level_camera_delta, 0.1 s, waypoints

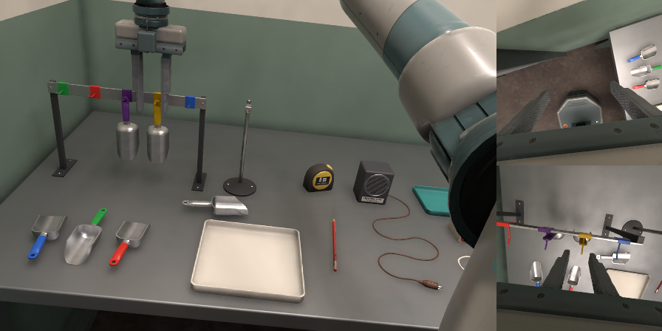R -171 326 819, 0 100 -1, 100 0 -3, 40. L -365 225 317, 0 100 0, 18 0 98, 128. Camera 543, 5 48 88, 99 -10 0

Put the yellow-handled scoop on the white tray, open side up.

R503519522501501500500 L500500500500500500500
